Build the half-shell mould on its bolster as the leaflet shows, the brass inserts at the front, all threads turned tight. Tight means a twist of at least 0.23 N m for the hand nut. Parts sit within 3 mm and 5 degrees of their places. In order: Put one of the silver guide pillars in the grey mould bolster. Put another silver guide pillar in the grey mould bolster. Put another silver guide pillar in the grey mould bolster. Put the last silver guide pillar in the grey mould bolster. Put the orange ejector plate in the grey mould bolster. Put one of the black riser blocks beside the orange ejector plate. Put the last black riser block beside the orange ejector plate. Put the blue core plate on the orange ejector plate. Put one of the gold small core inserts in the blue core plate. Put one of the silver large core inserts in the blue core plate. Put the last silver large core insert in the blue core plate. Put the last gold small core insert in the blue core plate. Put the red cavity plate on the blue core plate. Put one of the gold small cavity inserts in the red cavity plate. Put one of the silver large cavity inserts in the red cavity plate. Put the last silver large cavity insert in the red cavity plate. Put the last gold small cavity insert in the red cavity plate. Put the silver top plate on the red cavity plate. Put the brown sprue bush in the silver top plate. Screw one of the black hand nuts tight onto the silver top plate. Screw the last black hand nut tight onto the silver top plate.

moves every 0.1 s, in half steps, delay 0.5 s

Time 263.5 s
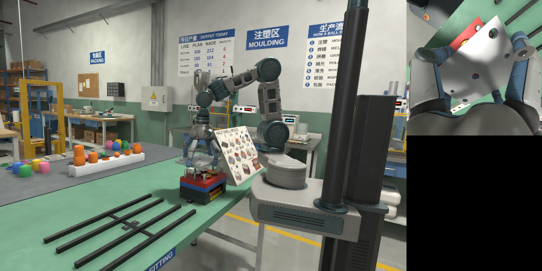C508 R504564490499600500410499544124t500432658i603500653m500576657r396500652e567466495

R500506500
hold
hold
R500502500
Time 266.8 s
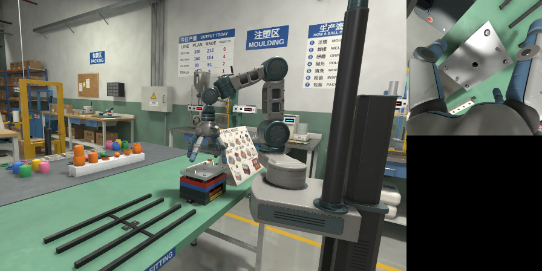C508 R506561490500600500410500545149t500416658i624500638m500584658r376500638e571466496

Rt500495500i486500510m500505500r514500510
Rt500493500i476500516m500507500r524500516
Rt500493500i474500515m500507500r526500515
Ri481500510
Ri490500505r510500505
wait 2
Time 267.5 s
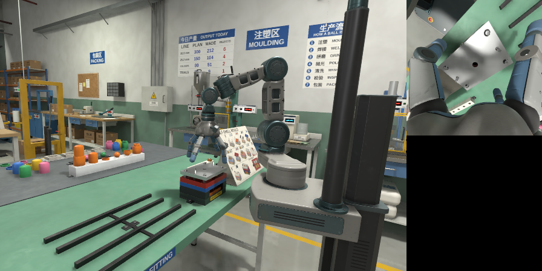C508 R506561490500600500410500544156t500412658i616500645m500588658r384500645e571466496

R500488500
R500472500
R500452500
R500438500
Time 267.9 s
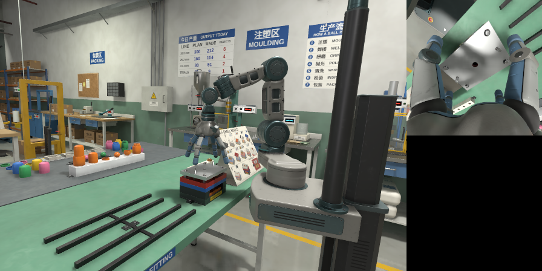C508 R506561490500600500410500544160t500406658i594500657m500593657r405500657e571466496

R500446500
R500462500
R498482500
R500494500
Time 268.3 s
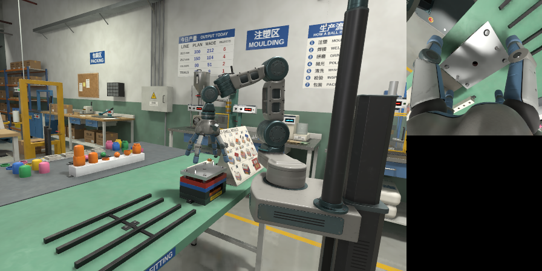C508 R506555490500600500410500544160t500406658i594500657m500593658r406500657e573465496

hold
hold
B497500497
B489500489
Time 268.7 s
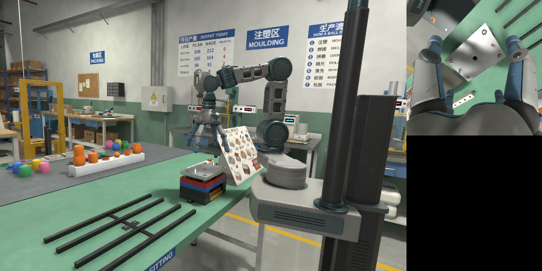C508 R506547490500600500410500544160t500406658i594500657m500593658r406500657e576465496

B478501475
B466501460
R504498501 B456502449
B447503441
R502498500 B441504434
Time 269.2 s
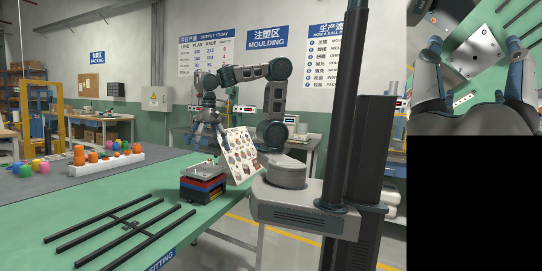C508 R507547490500600500411500545160t500406658i594500657m500593658r406500657e578465496

B437504432
B435504431
B436505431
B439504433
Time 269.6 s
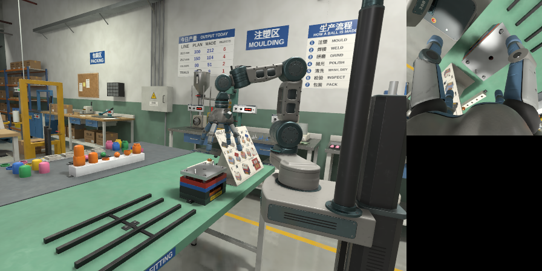C508 R527547495500600500417500555160t500406658i594500657m500593658r406500657e602465491

B444504441
B451503450
B460502458
B471502471
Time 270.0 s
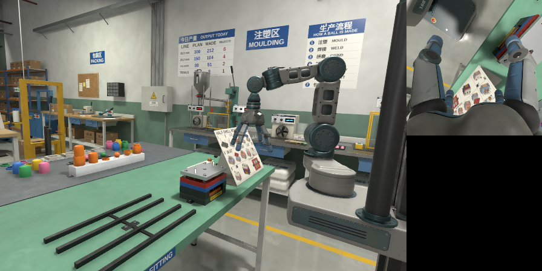C508 R568547497500600500432500573160t500406658i594500657m500593658r406500657e636465477

B483501483
R496502501 B495501494
B506501492
B517501480
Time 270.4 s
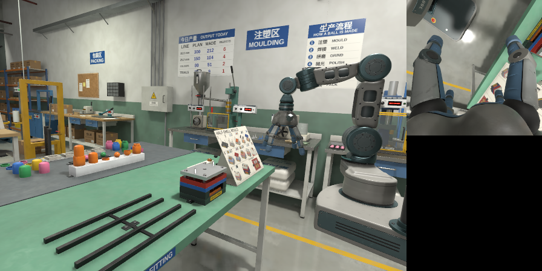C508 R597547492500600500445500583160t500406658i594500657m500593658r406500657e660465462

R500500502 B527500464
B536499450
B544498440
R502500502 B551497433
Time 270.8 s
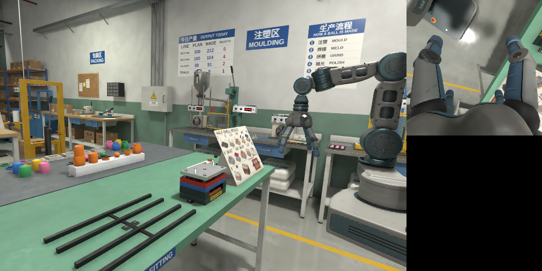C508 R601547491500600500447500585160t500406658i594500657m500593658r406500657e663465459

B557496427
B560496423
B562495421
B563495420
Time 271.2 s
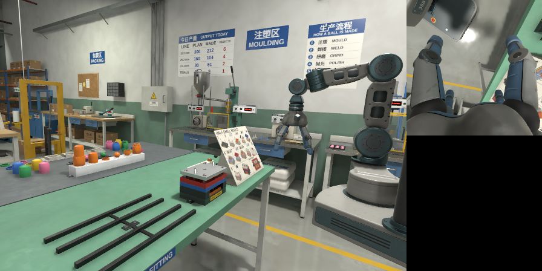C508 R602547506500600500456500590160t500406658i594500657m500593658r406500657e660465470

B563495422
B560495428
B554496433
B548496442
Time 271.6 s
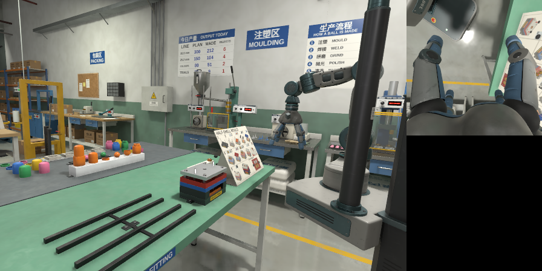C508 R611547540500600500480500598160t500406658i594500657m500593658r406500657e659465488

R500500498 B541497452
B533498463
B523498476
B512499486
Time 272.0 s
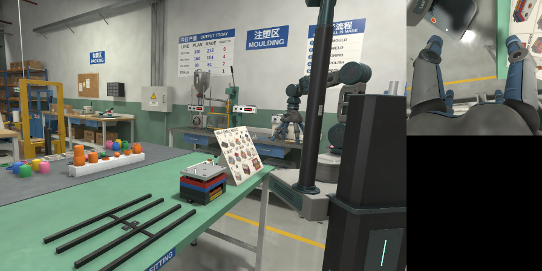C508 R626547568500600500502500600160t500406658i594500657m500593658r406500657e661465507

R498498498 B507499500
B514499516
R498500502 B528500535
B541501554
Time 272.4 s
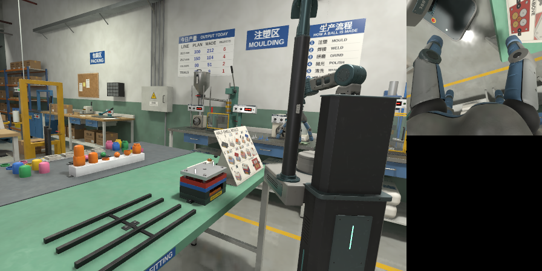C508 R637547582500600500514500599160t500406658i594500657m500593658r406500657e664465517

R495502503 B549502565
B551502566
B546502560
B536501548
